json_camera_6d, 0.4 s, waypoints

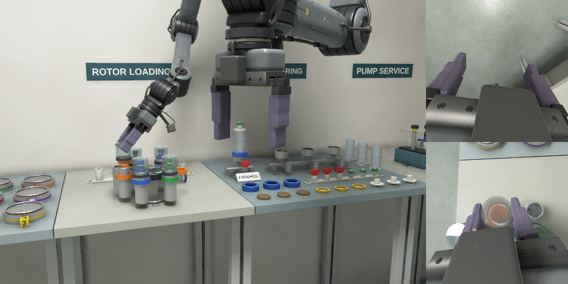R -271 12 1177, -57 81 -15, -45 -16 88, 44. L 52 -11 583, 0 98 18, -72 -12 68, 94. Base. Camera 394, 0 -98 -18
{"right": {"position": [-0.271, 0.012, 1.177], "rotation": [-0.682, -0.571, -0.456, -0.455, -0.157, 0.877], "gripper": 0.044}, "left": {"position": [0.052, -0.011, 0.583], "rotation": [-0.691, 0.130, -0.711, -0.723, -0.119, 0.680], "gripper": 0.094}, "base": [0.000, 0.000, 0.000]}

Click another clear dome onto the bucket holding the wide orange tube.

{"right": {"position": [-0.271, 0.037, 1.181], "rotation": [-0.683, -0.570, -0.457, -0.455, -0.157, 0.876], "gripper": 0.034}, "left": {"position": [0.052, -0.011, 0.583], "rotation": [-0.691, 0.130, -0.711, -0.723, -0.119, 0.680], "gripper": 0.094}, "base": [0.000, 0.000, 0.000]}
